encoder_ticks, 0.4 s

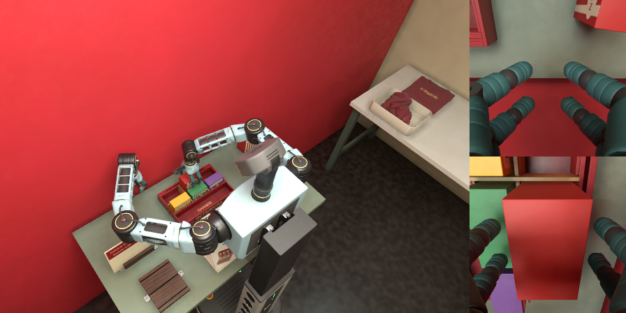R joints 86 11 -105 77 -91 74 -114, 491 -3 120, 0 0 -100, 100 1 0, 80, tips 19 -48 131, 19 48 132, -19 48 131, -19 -48 132. L joints 77 45 -80 79 -99 89 124, 551 261 176, 0 0 -100, 1 100 0, 26, tips 19 21 131, 19 -21 131, -19 -20 131, -19 21 131. Torso joints 815. Base. Camera -325 562 1548, 43 -45 -78, -64 -76 9
3025,2171,856,2920,1015,2885,750,80,19,-48,131,19,48,132,-19,48,131,-19,-48,132,2924,2554,1133,2951,920,3056,3458,26,19,21,131,19,-21,131,-19,-20,131,-19,21,131,815,0,0,2048

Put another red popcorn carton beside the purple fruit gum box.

3073,2194,885,2959,1045,2931,767,80,19,-49,131,19,48,132,-19,49,131,-19,-48,132,2924,2555,1133,2952,920,3056,3458,26,19,21,131,19,-20,131,-19,-21,131,-19,21,131,815,0,0,2048
